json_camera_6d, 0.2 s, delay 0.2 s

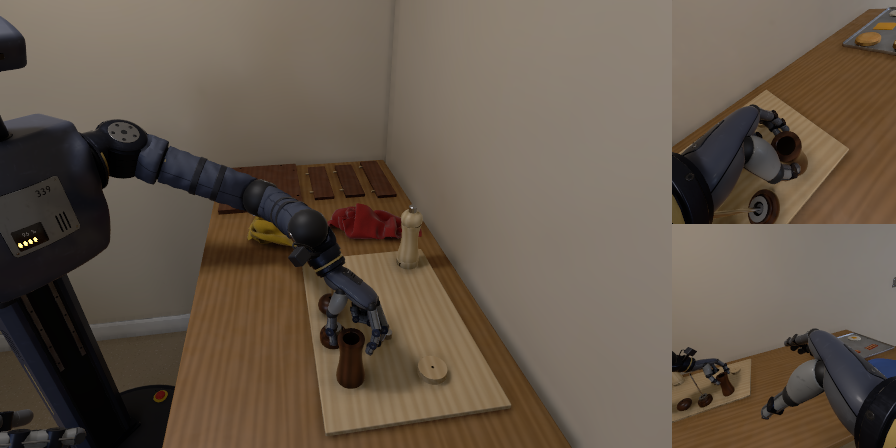R -277 195 387, 58 16 80, 81 -8 -58, 96, tips 15 -12 123, 21 106 124, 4 106 125, -13 107 122, -28 104 102. L 30 214 745, -8 98 18, -97 -12 21, 51, tips 15 -13 125, 24 -79 126, 6 -78 125, -10 -40 66, -21 -39 60. Base. Camera 1537, -1 -85 -52
{"right": {"position": [-0.277, 0.195, 0.387], "rotation": [0.033, -0.984, 0.175, 0.811, -0.076, -0.580], "gripper": 0.096, "thumb": [0.015, -0.012, 0.123], "index": [0.021, 0.106, 0.124], "middle": [0.004, 0.106, 0.125], "ring": [-0.013, 0.107, 0.122], "little": [-0.028, 0.104, 0.102]}, "left": {"position": [0.030, 0.214, 0.745], "rotation": [-0.230, 0.154, -0.961, -0.970, -0.121, 0.213], "gripper": 0.051, "thumb": [0.015, -0.013, 0.125], "index": [0.024, -0.079, 0.126], "middle": [0.006, -0.078, 0.125], "ring": [-0.010, -0.040, 0.066], "little": [-0.021, -0.039, 0.060]}, "base": [0.000, 0.000, 0.000]}

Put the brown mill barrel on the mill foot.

{"right": {"position": [-0.277, 0.195, 0.387], "rotation": [0.032, -0.984, 0.175, 0.811, -0.076, -0.580], "gripper": 0.096, "thumb": [0.015, -0.012, 0.123], "index": [0.021, 0.106, 0.124], "middle": [0.004, 0.106, 0.125], "ring": [-0.013, 0.107, 0.122], "little": [-0.028, 0.104, 0.102]}, "left": {"position": [0.030, 0.214, 0.745], "rotation": [-0.230, 0.154, -0.961, -0.970, -0.121, 0.212], "gripper": 0.038, "thumb": [0.015, -0.019, 0.125], "index": [0.024, -0.071, 0.126], "middle": [0.006, -0.070, 0.125], "ring": [-0.011, -0.040, 0.066], "little": [-0.022, -0.039, 0.059]}, "base": [0.000, 0.000, 0.000]}
